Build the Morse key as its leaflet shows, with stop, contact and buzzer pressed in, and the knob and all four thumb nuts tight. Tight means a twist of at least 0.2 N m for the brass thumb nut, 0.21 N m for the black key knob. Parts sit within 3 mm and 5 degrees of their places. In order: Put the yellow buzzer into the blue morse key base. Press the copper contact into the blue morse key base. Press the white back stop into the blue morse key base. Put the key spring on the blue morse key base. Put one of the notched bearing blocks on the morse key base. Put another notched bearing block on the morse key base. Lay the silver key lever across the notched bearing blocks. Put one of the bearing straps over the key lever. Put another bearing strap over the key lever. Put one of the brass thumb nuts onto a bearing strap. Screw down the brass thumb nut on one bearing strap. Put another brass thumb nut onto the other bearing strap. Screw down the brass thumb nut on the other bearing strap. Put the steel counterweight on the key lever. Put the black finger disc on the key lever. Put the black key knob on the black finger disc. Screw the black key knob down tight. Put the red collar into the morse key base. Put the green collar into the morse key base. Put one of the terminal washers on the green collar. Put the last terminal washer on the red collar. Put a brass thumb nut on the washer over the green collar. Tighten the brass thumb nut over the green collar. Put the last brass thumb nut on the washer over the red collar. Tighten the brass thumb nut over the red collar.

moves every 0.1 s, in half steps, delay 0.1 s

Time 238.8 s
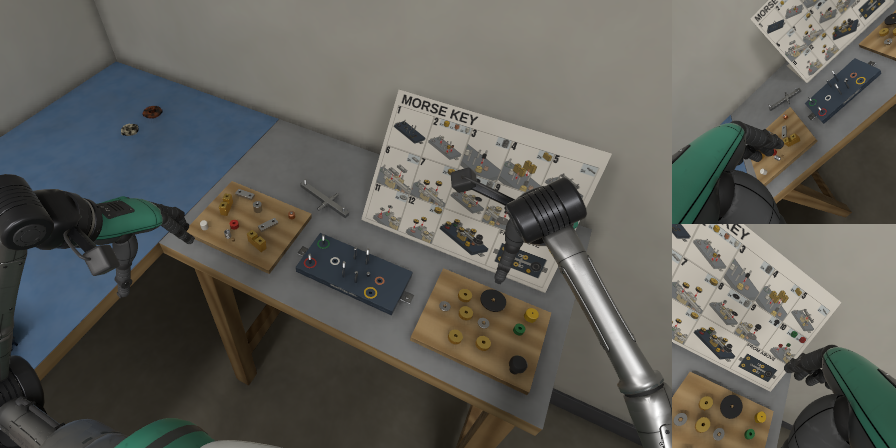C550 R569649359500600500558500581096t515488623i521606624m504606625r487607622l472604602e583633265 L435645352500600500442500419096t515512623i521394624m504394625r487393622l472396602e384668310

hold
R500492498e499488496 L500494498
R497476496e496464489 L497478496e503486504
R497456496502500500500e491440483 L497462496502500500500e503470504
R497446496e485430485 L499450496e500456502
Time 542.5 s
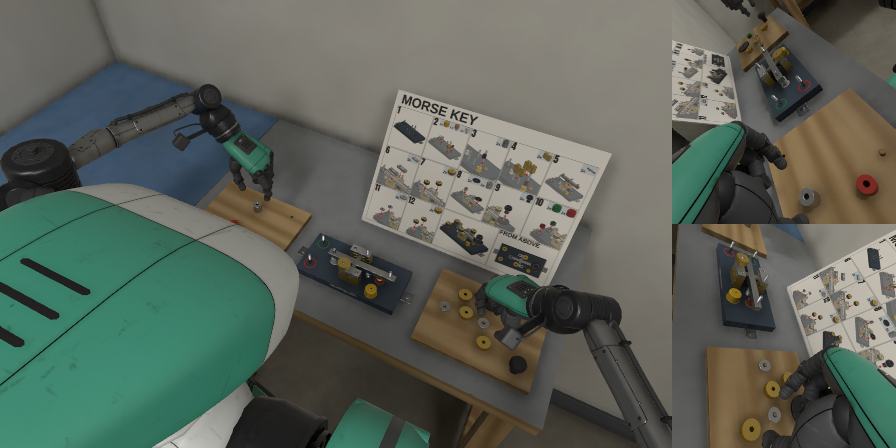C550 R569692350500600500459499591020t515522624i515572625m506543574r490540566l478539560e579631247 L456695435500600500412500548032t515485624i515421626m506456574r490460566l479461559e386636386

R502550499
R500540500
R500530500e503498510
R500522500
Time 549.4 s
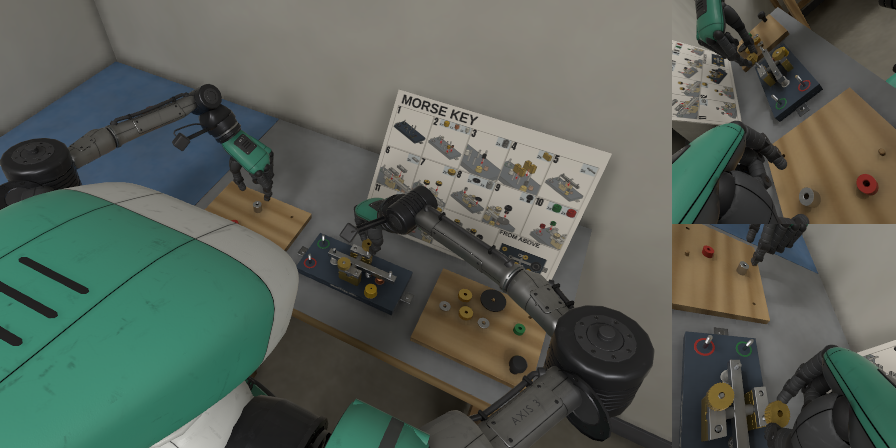C550 R518692397503600498459503591010t515529624i516564625m507545563r490542556l479541551e571627305 L456695435500600500412500548032t515485624i515420626m506456574r490460566l479461559e386636386

R501504497t502513496i501489497r499501499l500501500
R501504497
R500506500
R500506500
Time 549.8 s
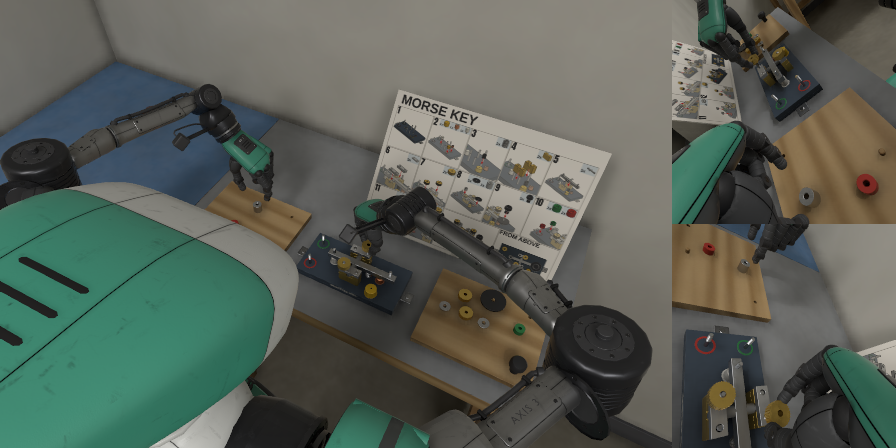C550 R518693396503600498459503591010t516530624i515565625m507545563r490543556l478542551e571628305 L456695435500600500412500548032t515485624i515421626m506456574r490460566l479461559e386636386

R500506500
R500504500
R500504500
R499504498
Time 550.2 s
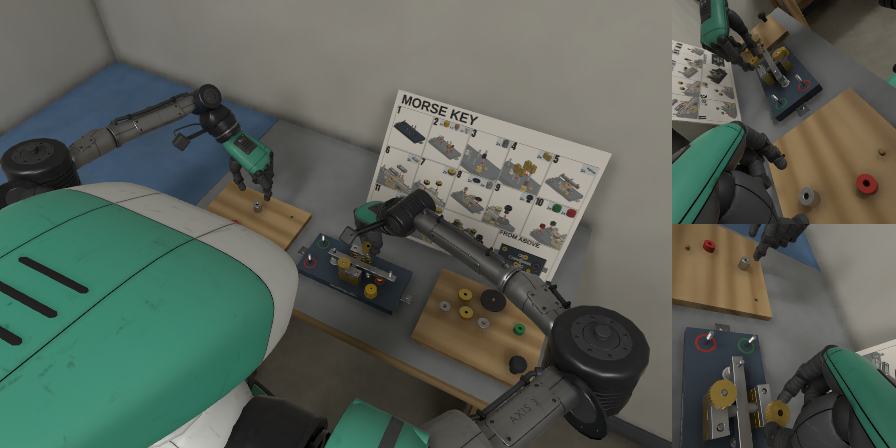C550 R518695397503600498459503591010t516530624i515565625m507545563r489543556l478542551e571629305 L456695435500600500412500548032t515485624i515421626m506456574r490460566l479461559e386636386

R499506498
R500504500
R500504500
R500502500
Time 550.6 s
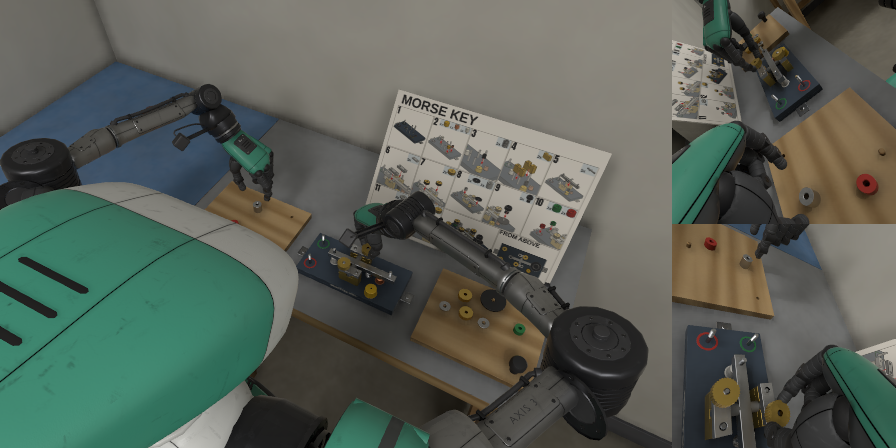C550 R518696396503600498459503591010t516529624i515565625m507545563r489543556l478542551e571629306 L456695435500600500412500548032t515485624i515421626m506456574r490460566l479461559e386636386

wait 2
Rt500504499i500496499m500500501r500500501l500500501
Rt500496500i500504500m500500502r500499502
Rt499496500i502505500m500500503r500499502l500499502
Rt494497500i507503500m500500503r500499502l501499502
Rt488502500i512498500r500500502
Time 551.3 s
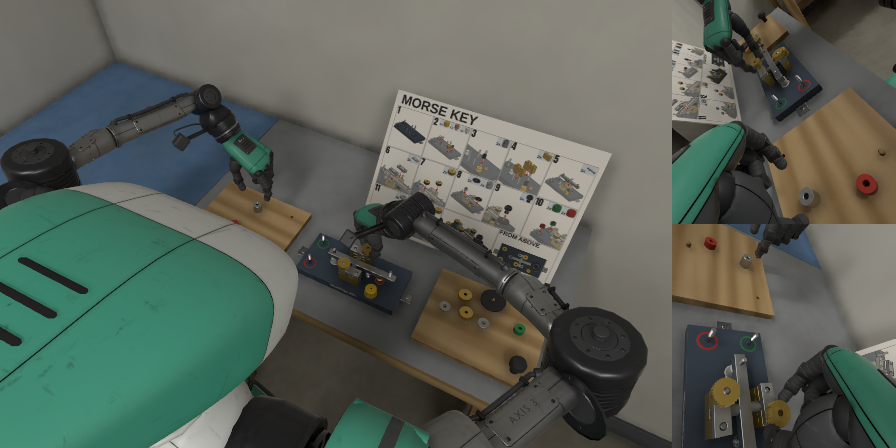C550 R518696396503600498459503591015t515526624i516569625m507545565r490542558l478541552e571629306 L456695435500600500412500548032t515485624i515421626m506456574r490460566l479461559e386636386

Rt485506500i513494500m500500502r500500502l501500502
Rt490508500i509493500
Rt498508499i502492499r500500501
Rt505510499i496491498m500500501
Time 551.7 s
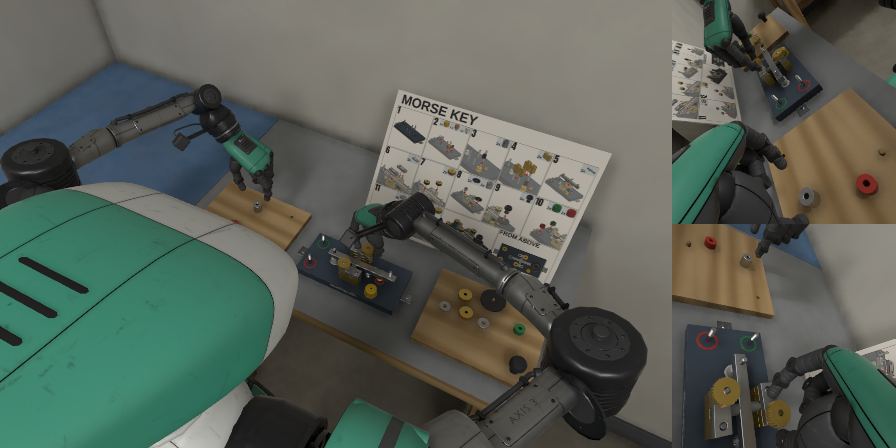C550 R518696396503600498459503591006t500532624i531563625m507545568r490542560l479541555e571629306 L456695435500600500412500548032t515485624i515421626m506456574r490460566l479461559e386636386

Rt508510499i494490498r500500501
Rt508507500i495493499l500500501
Rt509506499i496494498m500500501
Rt509506499i495494497
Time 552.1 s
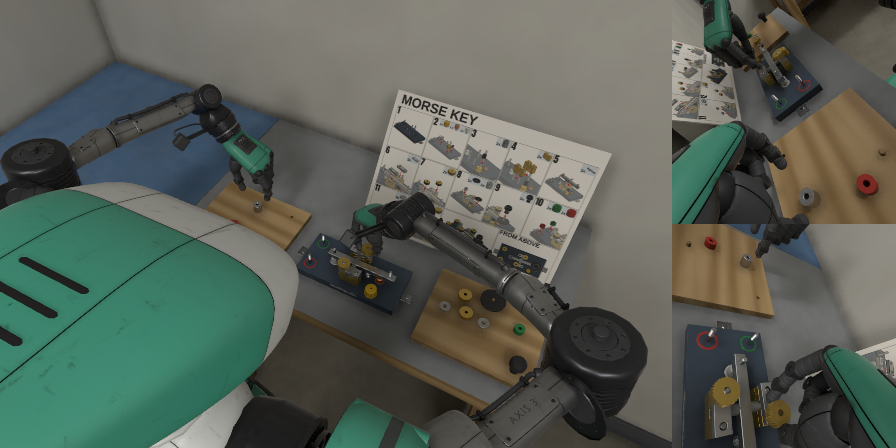C550 R518696396503600498459503591002t502534624i527559625m507545568r490542561l478541555e571629306 L456695435500600500412500548032t515485624i515421626m506456574r490460566l479461559e386636386

Rt510506498i495494497
Rt510507498i494494497
Rt511508497i494493497
Rt510509497i494493497
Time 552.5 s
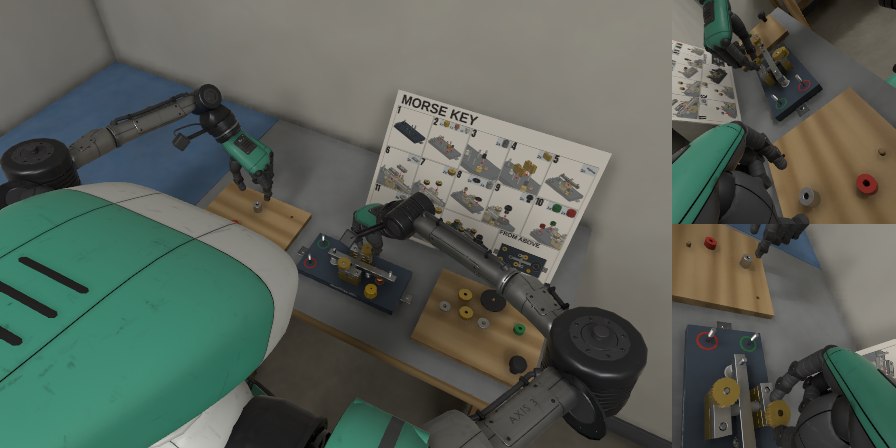C550 R518696396503600498459503591007t507531624i522563625m507545569r490542561l478541556e571629306 L456695435500600500412500548032t515485624i515421626m506456574r490460566l479461559e386636386

Rt510509497
Rt508510497i497491497
Rt503499500i497501500r500500501
Rt502496500i499504500
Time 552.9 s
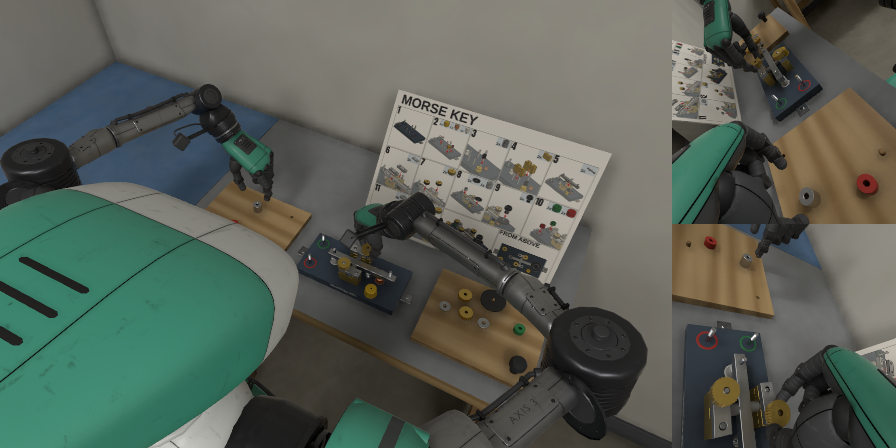C550 R518696397503600498459503591010t515529624i516564625m507545569r490542561l478541556e571629306 L456695435500600500412500548032t515485624i515421626m506456574r490460566l479461559e386636386

Rt500496500i500505500
Rt496498500i504503500
Rt490501500i510499500
Rt486505500i514495500m500500501
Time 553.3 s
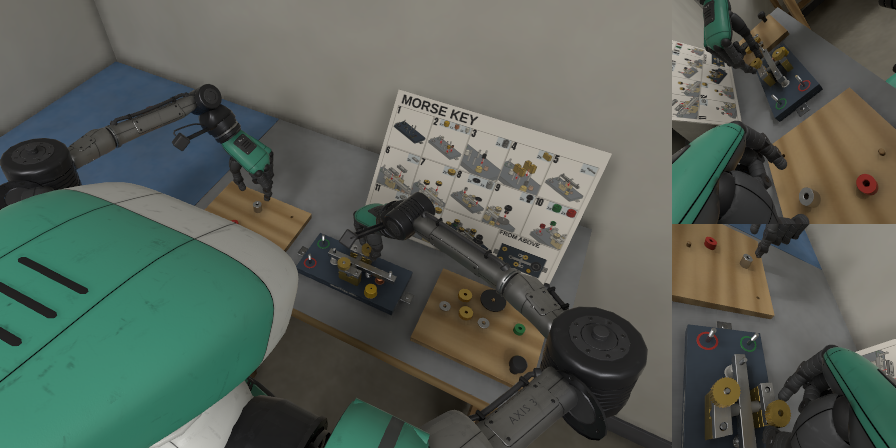C550 R518696396503600498459503591016t513525624i518569625m507545569r490542562l478541556e571629306 L456695435500600500412500548032t515485624i515421626m506456574r490460566l479461559e386636386

Rt487507500i512493500
Rt495508499i505493499
Rt503509499i498491498
Rt507511499i494490498
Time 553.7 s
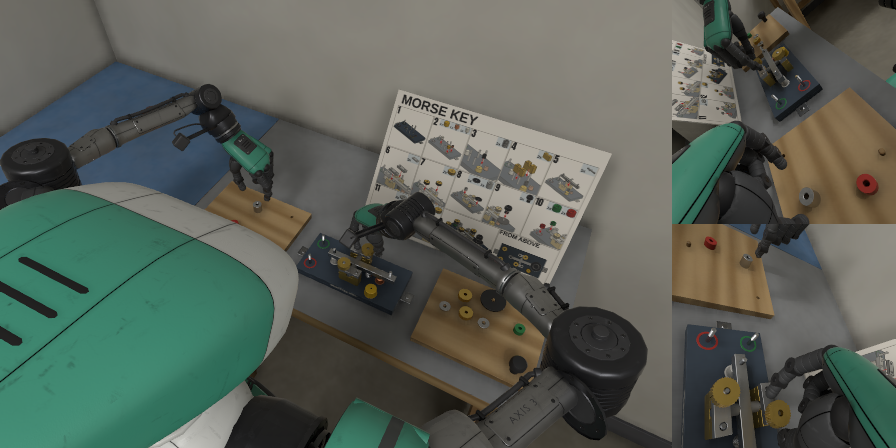C550 R518696396503600498459503591005t500533624i531561625m507545570r490542562l478541556e571629306 L456695435500600500412500548032t515485624i515421626m506456574r490460566l479461559e386636386

Rt509507500
hold
Rt509506499i496494498
Rt510506498i495494497
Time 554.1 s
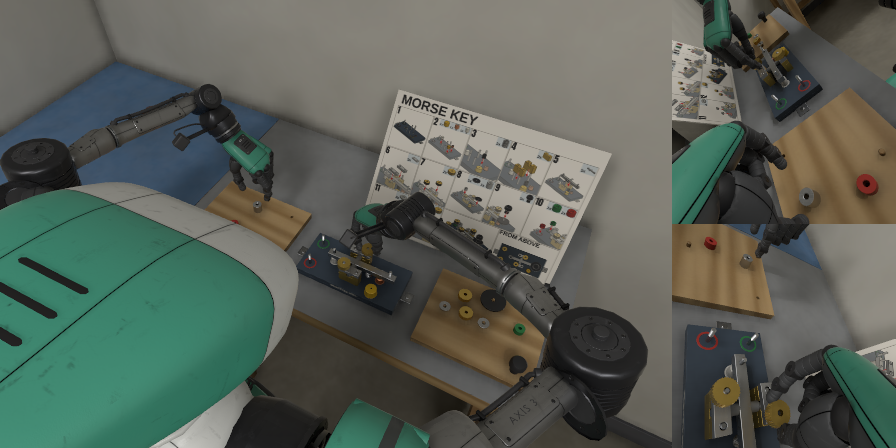C550 R518696396503600498459503591003t503534624i528559625m507545570r490542562l478541556e571629306 L456695435500600500412500548032t515485624i515421626m506456574r490460566l479461559e386636386

Rt511506498i494494497
Rt511507497i494494497
Rt511508497i494493497
Rt510509497i494492497
